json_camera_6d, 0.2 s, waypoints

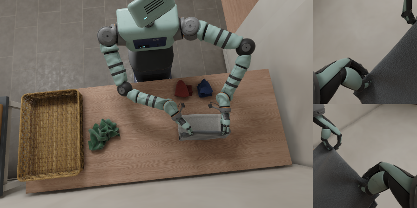R 198 171 999, 43 72 54, 38 40 -84, 3, tips 14 34 103, 17 49 105, 4 50 104. L 393 164 1001, 4 86 52, -2 -52 86, 4, tips 15 -34 102, 19 -50 105, 4 -51 105. Base. Camera 1186, -1 -20 -98
{"right": {"position": [0.198, 0.171, 0.999], "rotation": [0.820, -0.564, 0.101, 0.376, 0.396, -0.838], "gripper": 0.003, "thumb": [0.014, 0.034, 0.103], "index": [0.017, 0.049, 0.105], "middle": [0.004, 0.050, 0.104]}, "left": {"position": [0.393, 0.164, 1.001], "rotation": [-0.999, 0.043, 0.005, -0.018, -0.516, 0.856], "gripper": 0.004, "thumb": [0.015, -0.034, 0.102], "index": [0.019, -0.050, 0.105], "middle": [0.004, -0.051, 0.105]}, "base": [0.000, 0.000, 0.000]}

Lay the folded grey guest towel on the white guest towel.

{"right": {"position": [0.198, 0.173, 1.002], "rotation": [0.820, -0.563, 0.100, 0.374, 0.395, -0.839], "gripper": 0.000, "thumb": [0.015, 0.043, 0.099], "index": [0.017, 0.039, 0.101], "middle": [0.004, 0.047, 0.103]}, "left": {"position": [0.393, 0.166, 1.004], "rotation": [-0.999, 0.051, 0.001, -0.025, -0.510, 0.860], "gripper": 0.000, "thumb": [0.015, -0.042, 0.099], "index": [0.017, -0.040, 0.101], "middle": [0.004, -0.047, 0.103]}, "base": [0.000, 0.000, 0.000]}
